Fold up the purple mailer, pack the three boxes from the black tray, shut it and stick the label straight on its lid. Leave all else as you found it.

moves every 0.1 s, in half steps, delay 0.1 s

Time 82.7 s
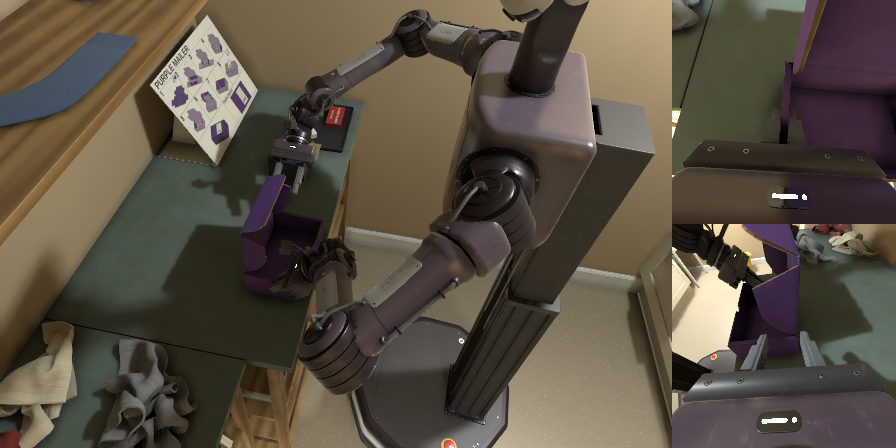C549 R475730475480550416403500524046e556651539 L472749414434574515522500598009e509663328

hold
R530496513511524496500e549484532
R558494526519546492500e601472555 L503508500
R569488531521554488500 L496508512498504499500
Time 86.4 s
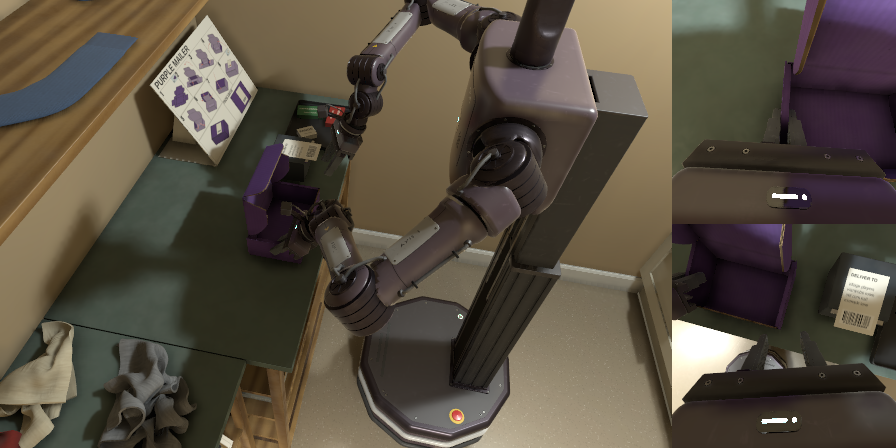C549 R502726495458591493484500599046e563643566 L470749442434574513519499598009e518669355

hold
hold
hold
L501500498500500500500
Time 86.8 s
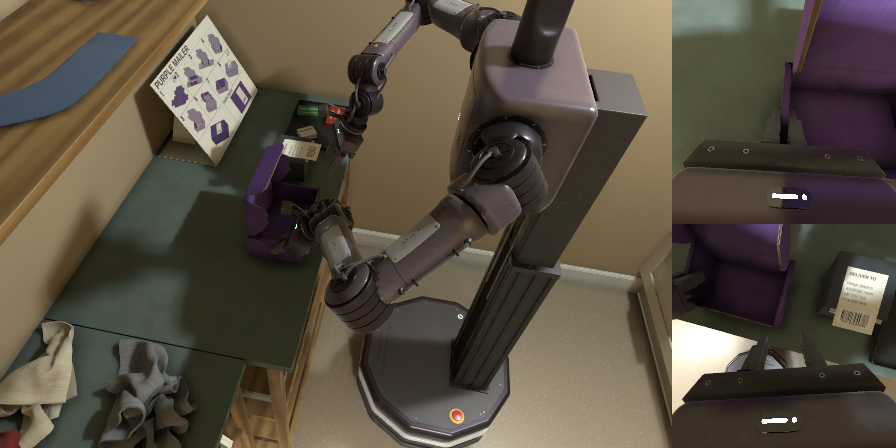C549 R502726496458591493484501599046e563643566 L470749442434574513519500598009e518669355

hold
hold
hold
L503498500500500500500
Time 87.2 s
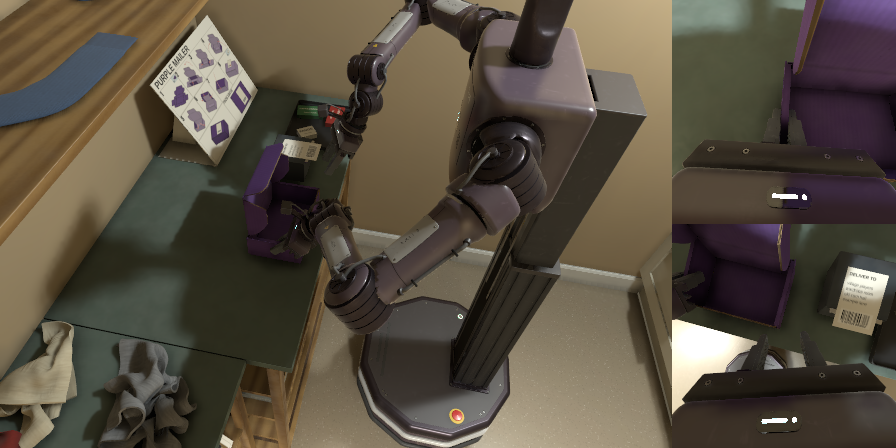C549 R502726496458591493484501599046e564643566 L470749442434574512519500598009e518669355

hold
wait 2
R499500552500504500523 L501498498500500500525
R496504602500510500500
R496504622500512503500
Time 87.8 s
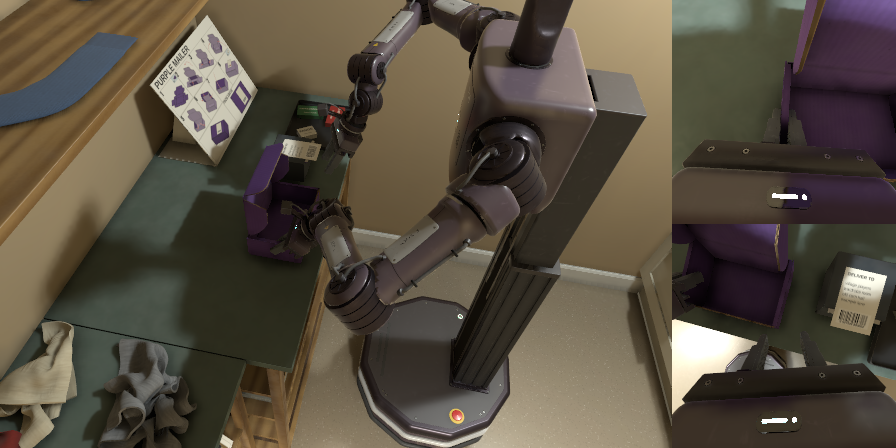C549 R501726504458591494487500599046e573642570 L470749442434574513519500598009e518669355

R496504622500512503500 L507494500
R495504621502512501500 L519470494505502494500
R493504620502512501500 L532444484511504486483
R493504617500512500500 L538440459506510482500
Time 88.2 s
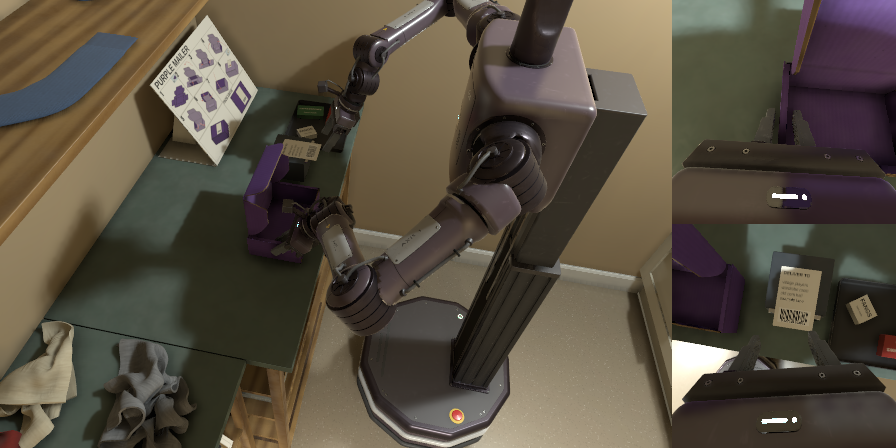C549 R500727531457590498496500600069e589639574 L473744442436576515520497598034e522669349

R494506618500510500500 L540448437497518480500e530468437
R491512618502506501500 L534458418490526480500
R490518617 L529468404486532482500
R488522616500502500500 L529474397484536481500
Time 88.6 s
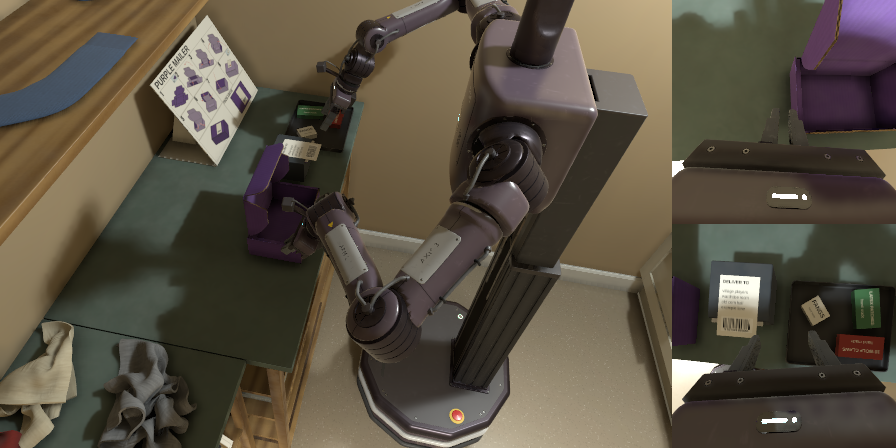C549 R498730557457590501502500600069e596638574 L480734427451584521534496594000e530659334

R489526614500500500500e484500501 L529474404484534481500
R489528614 L520484440490520487500
R488526616501498498500
R489530614 L501500498498502499500
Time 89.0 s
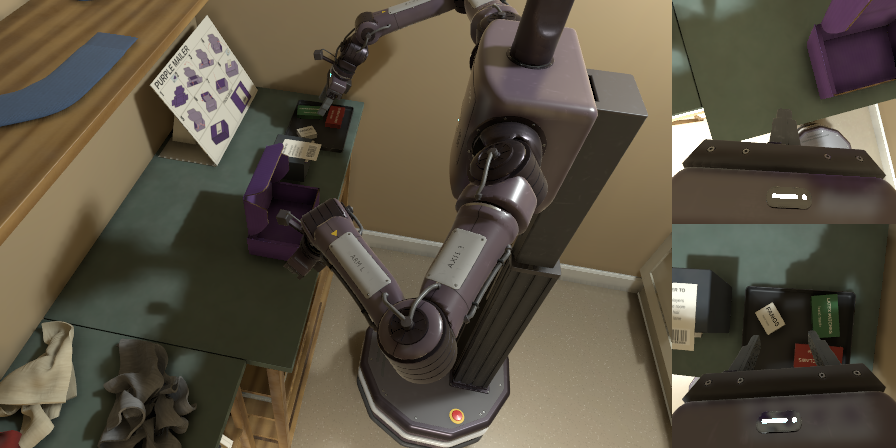C549 R496736583457590500501500600069e591639574 L485730412464591522551500586000e536651327

R488526606500498500500
R495514566
R502502521
hold
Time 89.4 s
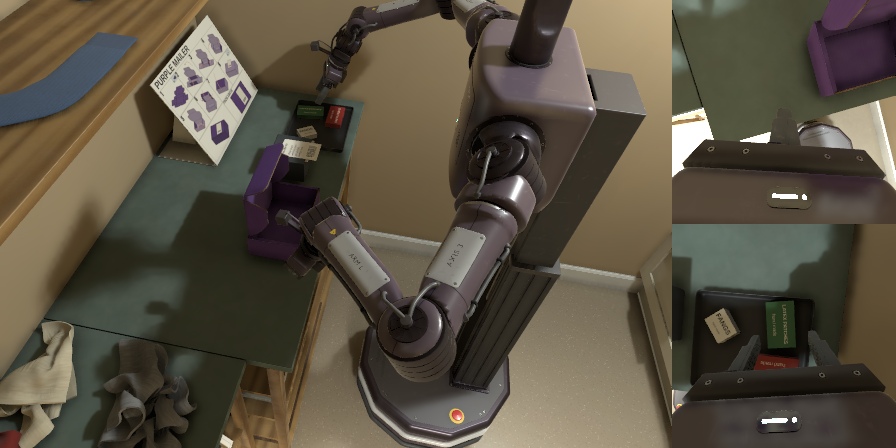C549 R493741601458591499499501600069e584642573 L485730412464591522552500586000e535651327

hold
hold
hold
L500500497
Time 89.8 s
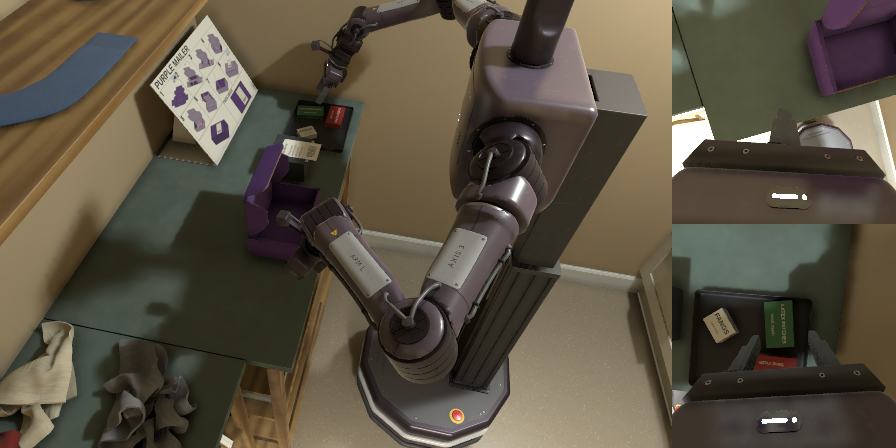C549 R494741601458591500500500600069e584642573 L485730412464591522552500586000e535651327

L498502496
hold
hold
hold
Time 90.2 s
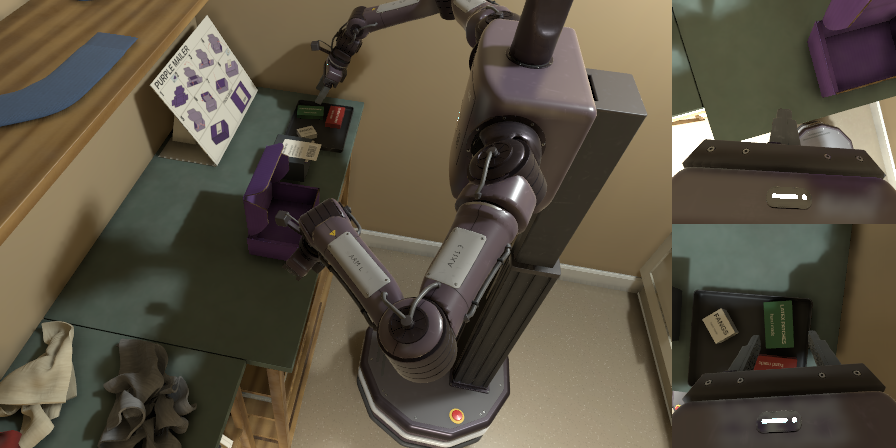C549 R493741601458591500500500600069e584642573 L484730412464591522552500586000e535651327

R492522491500502500500
R482546487500506500500
R480552487 L500500497
R480544493
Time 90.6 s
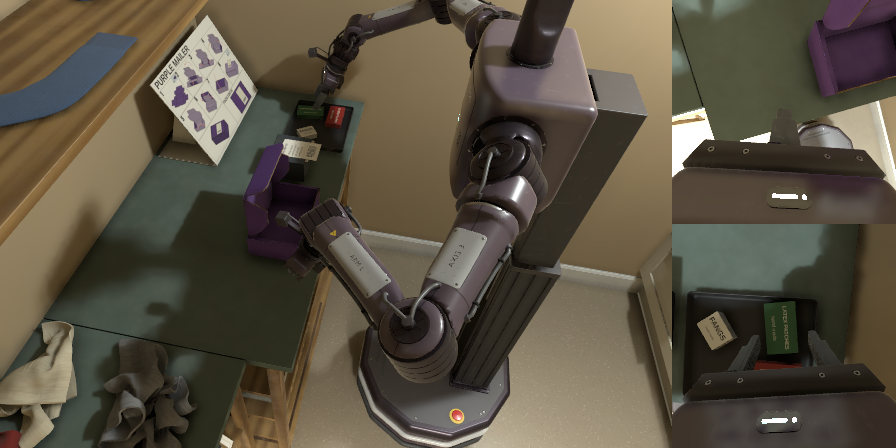C549 R490749600458591501502500600069e578646571 L484730412464591522552500586000e535651327

R484538495502502501500e458520486
R485532496e462518484
R491516498
hold
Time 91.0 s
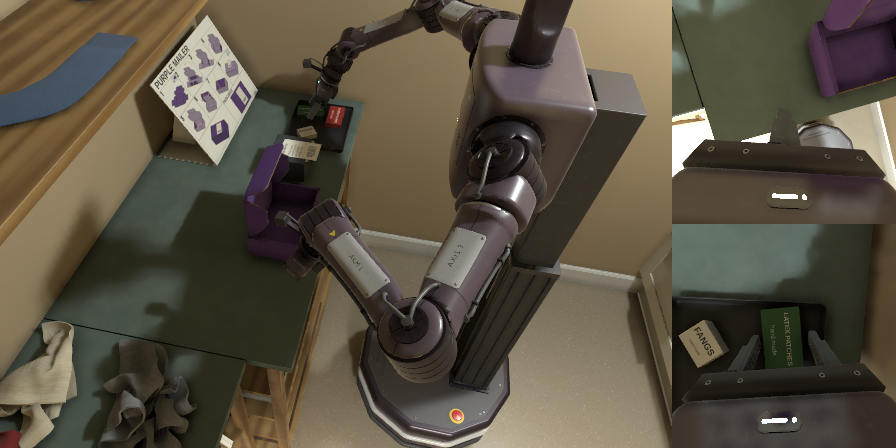C549 R487756599458591501503500600069e572649568 L484730412464591522552500586000e536651327

hold
R502498497500500500480
hold
hold
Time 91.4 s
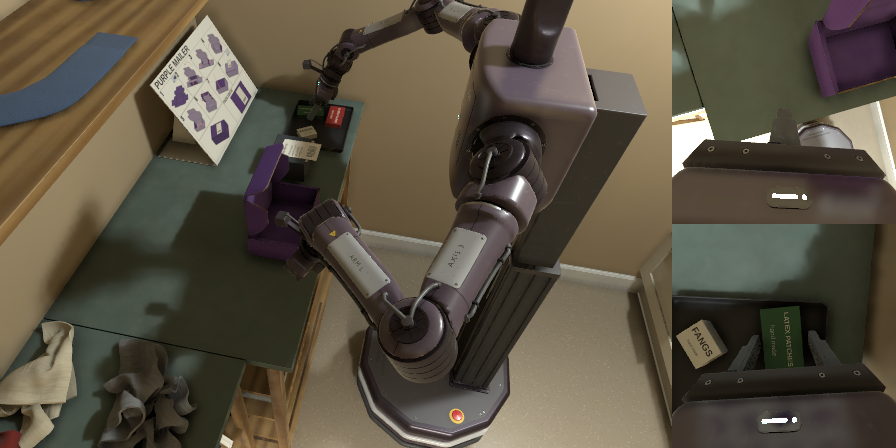C549 R487756599458591501503500600066e572650568 L484730411464591522552500586000e536651327

hold
hold
hold
R501498498500500500493
R501498498500500500504
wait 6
R504496498
R505496496
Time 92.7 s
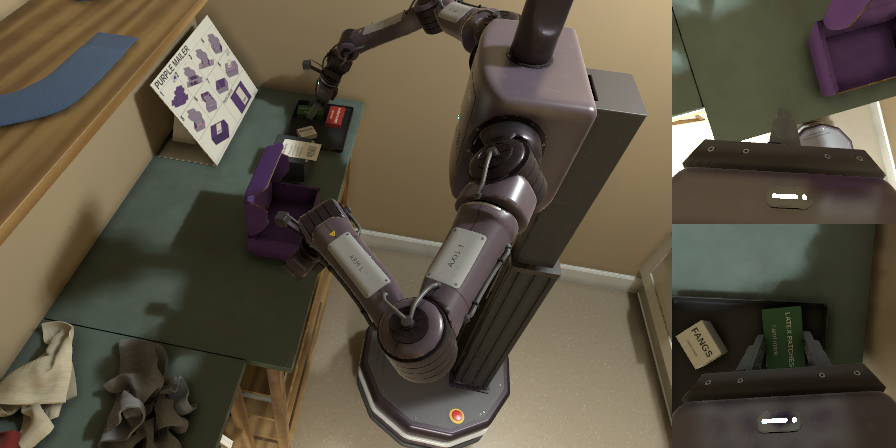C549 R487756599458591501503500600053e572650568 L484730412464591522552500586000e536651327

hold
hold
hold
R506456499
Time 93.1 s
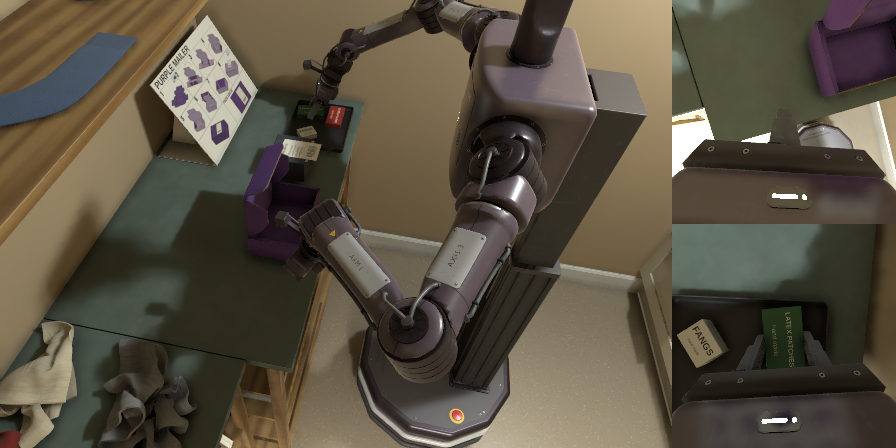C549 R487756599458591501503500600053e573649569 L484730412464591522552500586000e536651327

R508416496
R511404476
R514418451
R515440419
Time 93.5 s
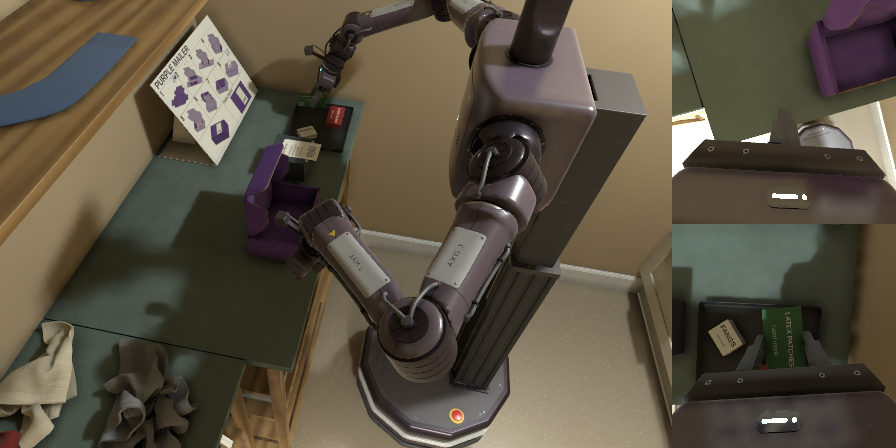C549 R489738594457590502504500600053e583641573 L484730412464591522552500586000e536651327

R517462393500500500500
R517472380499502502500
R518474379499502502500
R520476380
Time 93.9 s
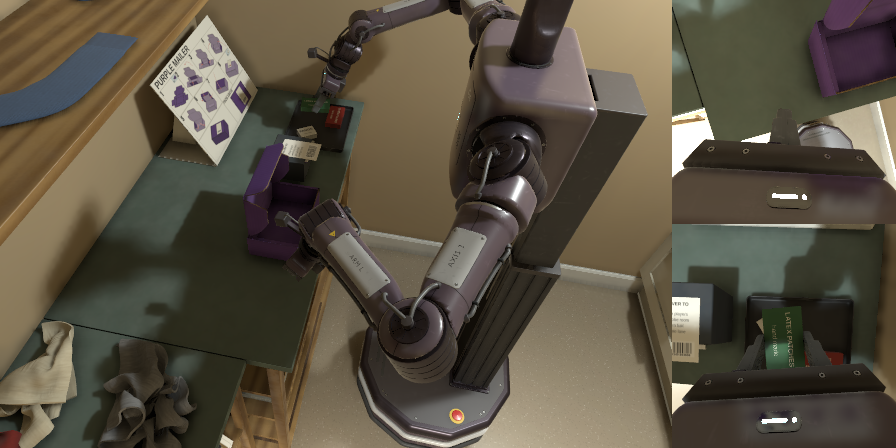C549 R493731570457590502505500600053e592638574 L484730411464591522552500586000e536651327

R519478382
R517482380499502502500e483496500
R515488379
R514492378
